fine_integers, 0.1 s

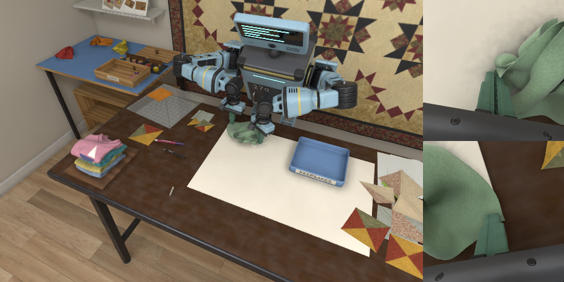R 406 -97 16, 0 -1 -100, -5 -100 1, 0. L 477 80 17, -1 0 -100, -51 -86 1, 2. Base. Camera 1435 329 900, -65 -35 -68, -46 89 -1
40603,-9682,1625,31343,-724,54,0,47742,8012,1677,30241,-8291,-215,150,0,0,0

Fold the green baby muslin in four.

40581,-9526,1875,31338,-736,17,0,47758,8107,1377,30274,-8287,-282,0,-5,-17,-1
